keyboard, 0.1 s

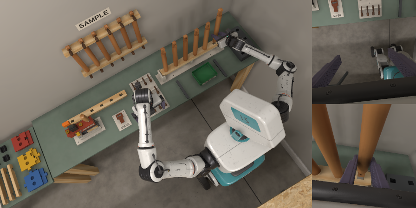R 239 1432 970, -40 57 71, 87 0 49, 31. L -158 1146 336, 0 100 0, 85 0 53, 128. Base. Camera 1631, -11 94 32, 99 12 0

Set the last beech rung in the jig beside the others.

R> f2 x10
